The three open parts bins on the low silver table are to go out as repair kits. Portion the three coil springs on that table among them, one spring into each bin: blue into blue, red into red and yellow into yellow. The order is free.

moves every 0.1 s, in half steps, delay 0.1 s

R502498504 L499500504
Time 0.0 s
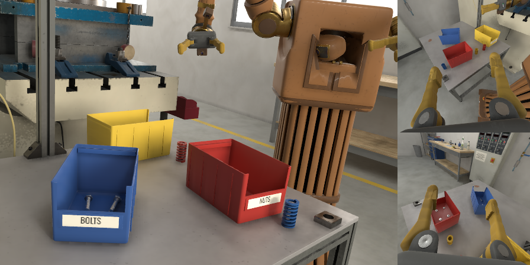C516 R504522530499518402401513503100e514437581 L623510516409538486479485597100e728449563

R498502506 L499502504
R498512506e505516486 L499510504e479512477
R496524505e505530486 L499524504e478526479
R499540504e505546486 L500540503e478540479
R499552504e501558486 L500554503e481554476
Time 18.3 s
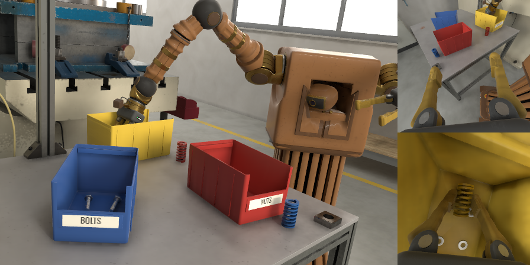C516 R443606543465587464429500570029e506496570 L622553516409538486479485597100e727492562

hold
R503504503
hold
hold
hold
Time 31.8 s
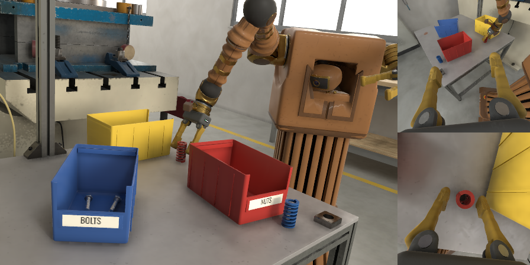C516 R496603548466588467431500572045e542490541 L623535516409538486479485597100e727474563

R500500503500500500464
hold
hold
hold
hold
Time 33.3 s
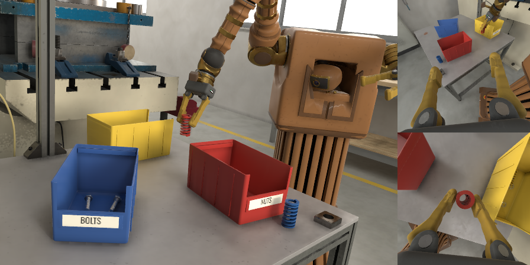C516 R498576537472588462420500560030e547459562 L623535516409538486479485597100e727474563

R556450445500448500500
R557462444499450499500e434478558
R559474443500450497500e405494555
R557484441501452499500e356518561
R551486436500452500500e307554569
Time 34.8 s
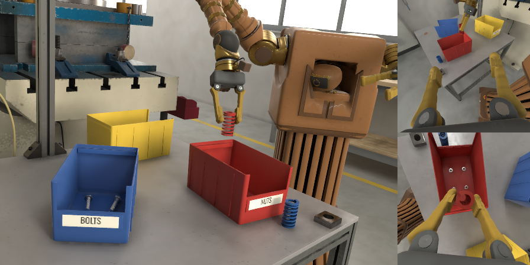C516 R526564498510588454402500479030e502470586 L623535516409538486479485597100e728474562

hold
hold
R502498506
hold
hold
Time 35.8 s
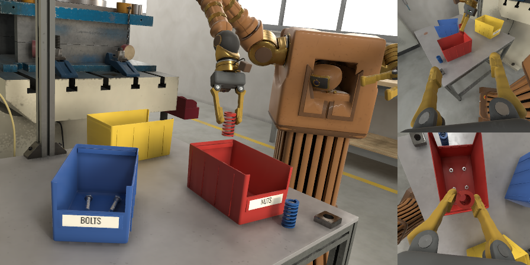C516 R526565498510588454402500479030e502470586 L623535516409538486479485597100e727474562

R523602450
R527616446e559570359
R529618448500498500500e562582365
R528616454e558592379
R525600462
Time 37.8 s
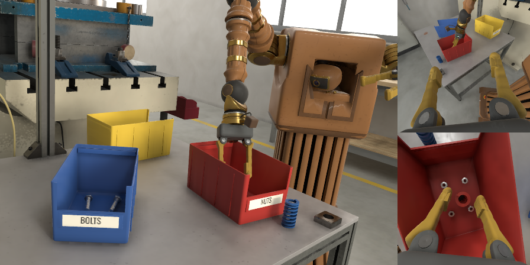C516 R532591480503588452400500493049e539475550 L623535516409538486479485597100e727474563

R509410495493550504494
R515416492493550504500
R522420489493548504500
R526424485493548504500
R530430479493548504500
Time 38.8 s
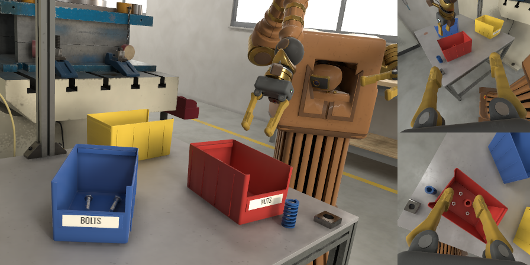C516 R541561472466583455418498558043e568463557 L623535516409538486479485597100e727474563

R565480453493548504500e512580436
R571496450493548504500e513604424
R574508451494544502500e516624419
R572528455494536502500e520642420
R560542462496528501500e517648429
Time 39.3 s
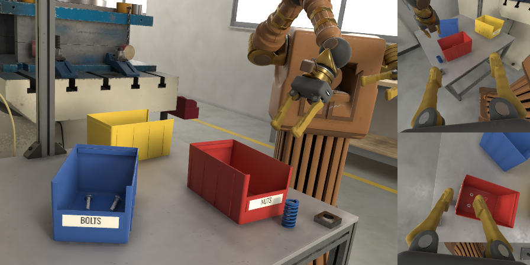C516 R555558460450580467443499582043e572474548 L623535516409538486479485597100e727474563

R540536478e510622445
R517520493e502586463
Re499556477
hold
hold
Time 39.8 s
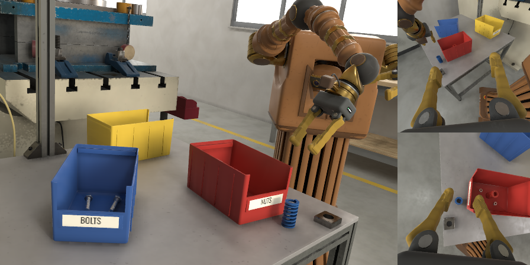C516 R563564454445579472454500589043e575488541 L623535516409538486479485597100e727474563

hold
hold
hold
hold
hold
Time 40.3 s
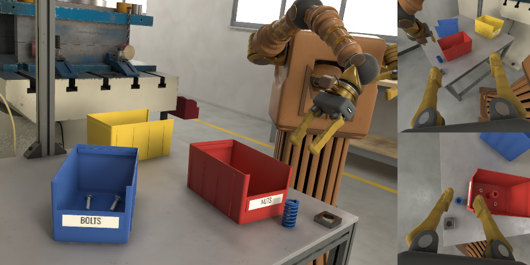C516 R563564454446579472454500589043e575488541 L623535516409538486479485597100e727474563

R498500507 L500504503
R498514507e498566480 L500516503e480518478
R500532506e498586480 L500534503e481536479
R500554506e498604480 L500552503e481554479
R500562506e498610480 L498564504e483564475
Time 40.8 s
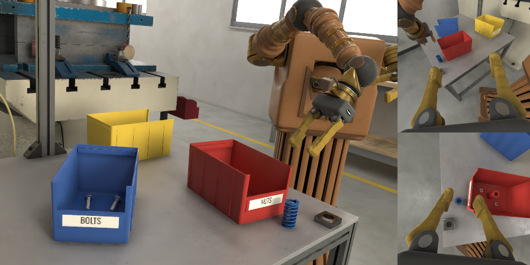C516 R563566454446579472454500589043e575491541 L623538516409538486479485597100e727476562

R499564508e498610480 L498566504e485566474
R501560507e498606480 L498562504e482562476
R501548507e498600483 L500550503e480550483
R500528506e498584483 L501530504e478532487
R498510507 Le478514487
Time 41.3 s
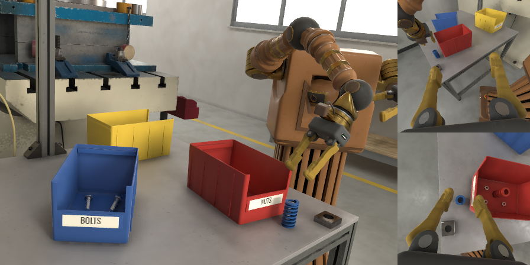C516 R563579454445579472454500589043e575504540 L622551516409538486479485597100e728489562

hold
L500500503
hold
hold
hold
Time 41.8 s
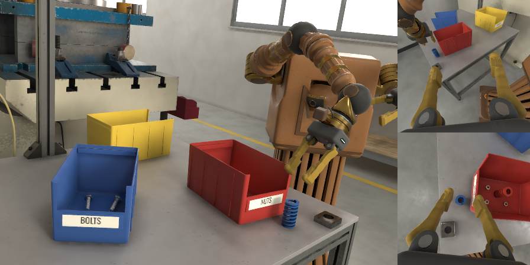C516 R563581454446579472454500589043e574506541 L623553516409538486479485597100e727491562

R498532507
R498564507
R498584507
R500576506499500501500
R501558507
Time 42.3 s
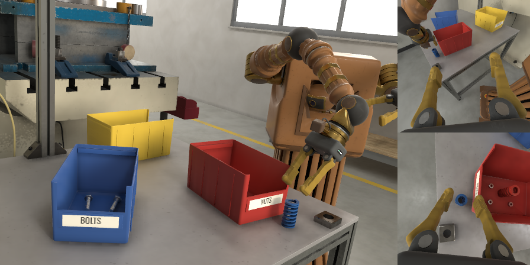C516 R562591454445579472454500589043e575513538 L623553516409538486479485597100e727491562

R501542507
R501528507
R499520508
hold
hold
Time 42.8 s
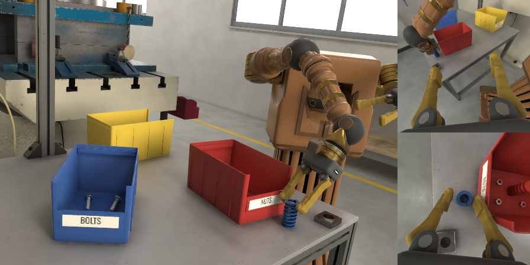C516 R562599454445579472454500589043e576517537 L623553516409538486479485597100e727491562

R501500507500500500500
R501498507500500500460
R501498507500500500460
R500496506500500500460
R500496506500500500471
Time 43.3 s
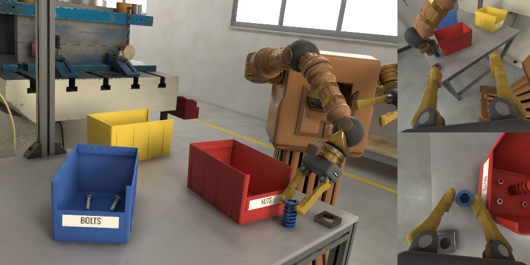C516 R562600454445579472454500589029e576518537 L623553516409538486479485597100e727491562

hold
hold
R499474508499496501500
R498446507499494501500
R494410508497490500500
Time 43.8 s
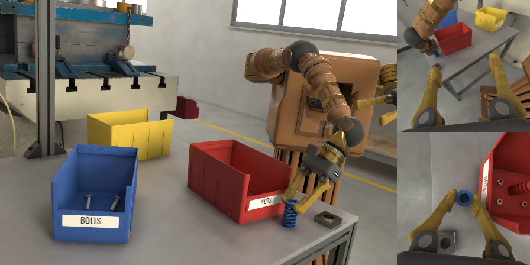C516 R562600454445579472454499589029e575518537 L623553516409538486479485597100e727491562

R487388509499488499500
R470378511500486500500
R451380514500484500500e458442519
R428392518500482500500
R412406522500482500500
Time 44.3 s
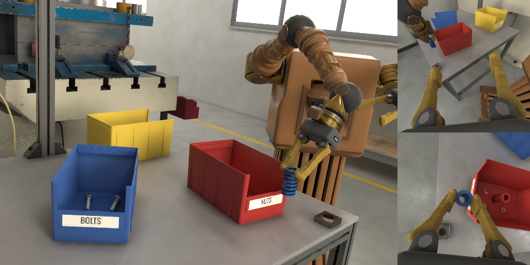C516 R558578455448578467446500584029e570499543 L623553516409538486479485597100e727491562

R397422525500480500500
R387438526500480500500
R379452527500480500500
R376462530501480501500
R374472529501480501500
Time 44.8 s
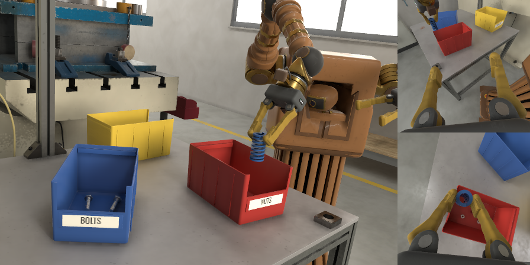C516 R534562460454579459434500575029e550482555 L623553516409538486479485597100e727491562

R374478529500478500500e405508517
R372486531499480501500e404516516
R372492531499480501500e403524517
R373498532499482501500e399536515
R372500531500482500500e399546515
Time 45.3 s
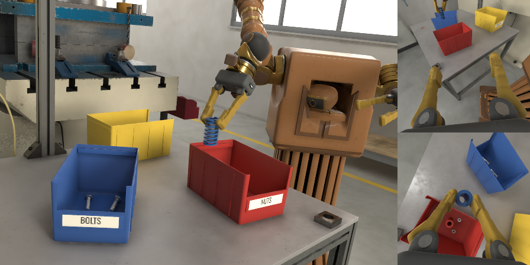C516 R507558466461579452423500564029e529480565 L623553516409538486479485597100e727491562

R372506531500484500500
R373508532499486501500
R382510530499490501500
R398510527
R432506520
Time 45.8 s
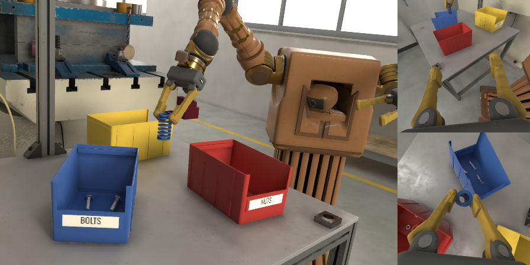C516 R481560472466579448417500555029e509488575 L623553516409538486479485597100e727491562

hold
R491498508
hold
hold
hold
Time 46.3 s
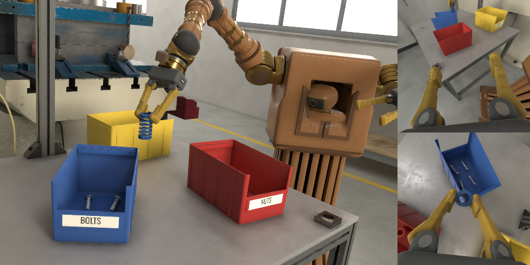C516 R474561473466579448416500555029e506490576 L623553516409538486479485597100e727491562

hold
hold
R504496504500498500500
hold
hold
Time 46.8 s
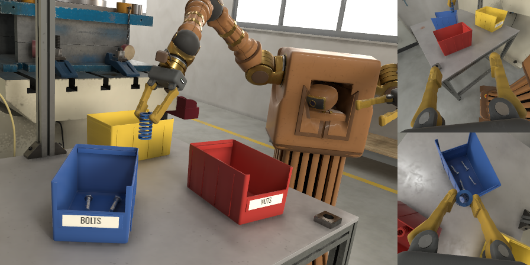C516 R474561473466579448416500555029e506490576 L623553516409538486479485597100e727491562

hold
R474502480499500501500
R443512454497500503500
R420536434497500503500
R415558434494500502500
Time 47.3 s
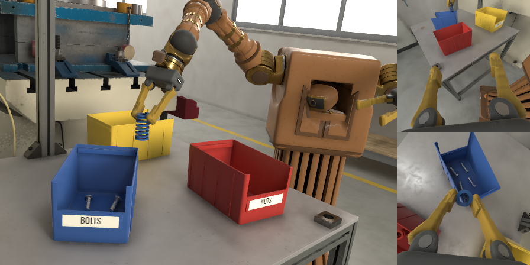C516 R471562470466579448416500554029e505494573 L623553516409538486479485597100e727491562

R427582445
R443598460
R463598479496500504500
R481584493497500503500
R496560504
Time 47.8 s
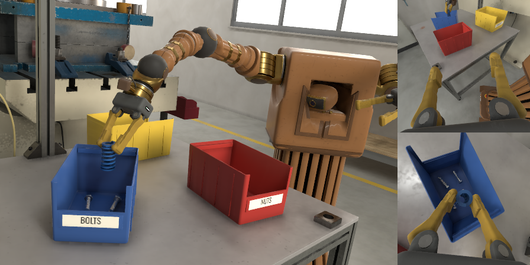C516 R455581457466577447416500554029e504522557 L623553516409539486479485597100e727491563

R504540507
R506524510
R508514512499500501515
hold
hold
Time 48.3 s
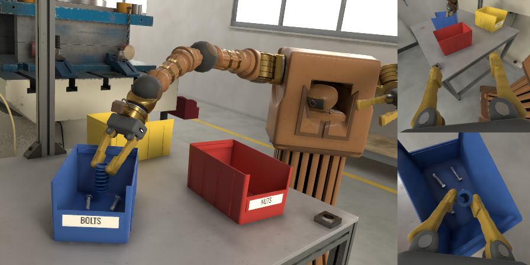C516 R454589456466577446416500554036e505528555 L623553516409538486479485597100e727491562

hold
hold
hold
hold
hold
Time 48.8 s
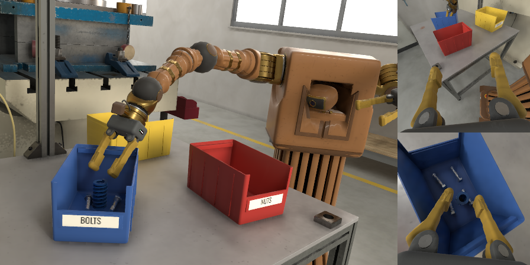C516 R454590456466577446416500554044e505528555 L623553516409538486479485597100e727491562

R506494516
hold
hold
hold
hold
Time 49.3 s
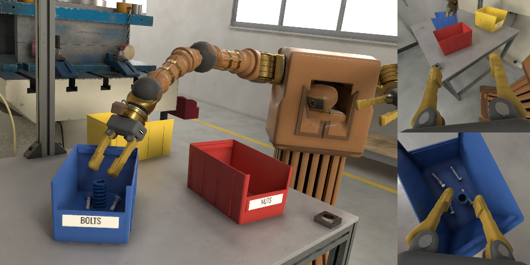C516 R454590456466577446416500554044e505527555 L623553516409538486479485597100e727491562

R514464522
R521432532500500503536
R531400547e497416524
R539390559e501404534
R541388568500500500500e504402544
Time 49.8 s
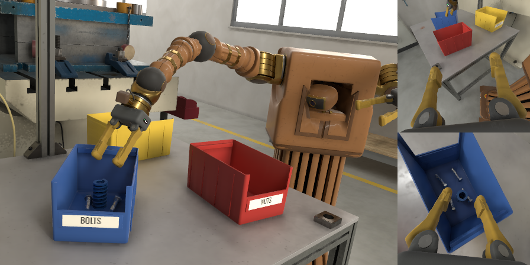C516 R456582459465576446416500554057e503517560 L623553516409538486479485597100e727491562

R542390572
R541398570
R539412562
R527442543
hold
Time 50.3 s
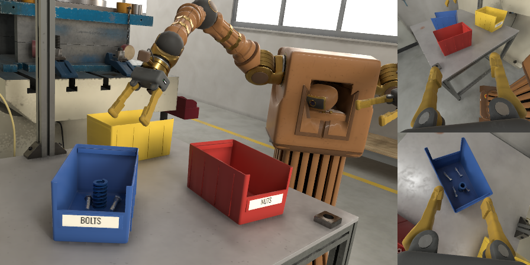C516 R464560471465576445416500554080e502495576 L623553516409538486479485597100e727491562

hold
hold
hold
hold
hold
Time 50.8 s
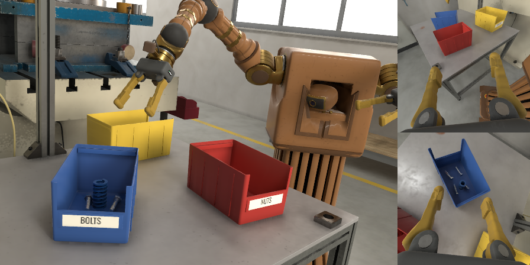C516 R466557474465576446416500554080e503492578 L623553516409538486479485597100e727491562

hold
hold
hold
hold
hold
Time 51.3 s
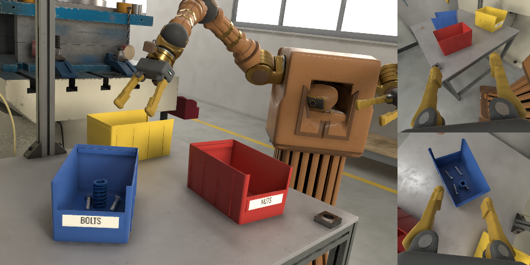C516 R466557474465576446416500554080e503492578 L623553516409538486479485597100e727491562

hold
hold
hold
hold
hold
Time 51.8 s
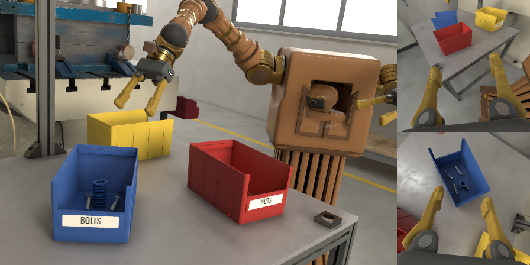C516 R466557474465576446416500554080e503492578 L623553516409538486479485597100e727491562

hold
hold
hold
hold
hold
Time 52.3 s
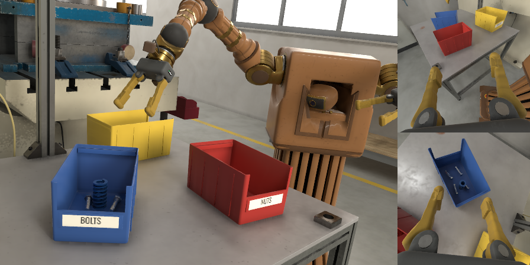C516 R466557474465576446416500554080e503492578 L623553516409538486479485597100e727491562

done
